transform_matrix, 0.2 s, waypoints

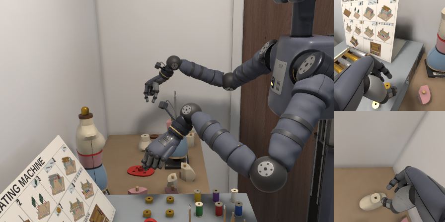R 616 -427 261, 15 23 -96, 82 -57 -1, 10, tips 15 29 124, 15 65 126, 6 43 74, -10 40 66, -22 39 60. L 579 174 194, 31 -26 -91, -64 -77 0, 11, tips 16 -29 123, 16 -65 125, 7 -43 73, -10 -40 65, -21 -39 59. Base. Camera 488 1152 680, 3 -96 -29, -100 -2 -3
right matrix: 0.546 0.824 0.147 0.616 0.793 -0.566 0.225 -0.427 0.269 -0.006 -0.963 0.261; gripper: 0.010; thumb: 0.015 0.029 0.124; index: 0.015 0.065 0.126; middle: 0.006 0.043 0.074; ring: -0.010 0.040 0.066; little: -0.022 0.039 0.060
left matrix: 0.701 -0.640 0.314 0.579 -0.584 -0.768 -0.263 0.174 0.410 0.000 -0.912 0.194; gripper: 0.011; thumb: 0.016 -0.029 0.123; index: 0.016 -0.065 0.125; middle: 0.007 -0.043 0.073; ring: -0.010 -0.040 0.065; little: -0.021 -0.039 0.059
base: 0.000 0.000 0.000

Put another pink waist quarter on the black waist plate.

right matrix: 0.554 0.820 0.144 0.620 0.791 -0.573 0.215 -0.431 0.259 -0.005 -0.966 0.261; little: -0.021 0.039 0.060
left matrix: 0.776 -0.511 0.370 0.586 -0.460 -0.860 -0.223 0.155 0.432 0.002 -0.902 0.181; gripper: 0.014; thumb: 0.015 -0.026 0.124; index: 0.015 -0.067 0.125; middle: 0.006 -0.043 0.075; ring: -0.010 -0.040 0.066; little: -0.021 -0.040 0.059
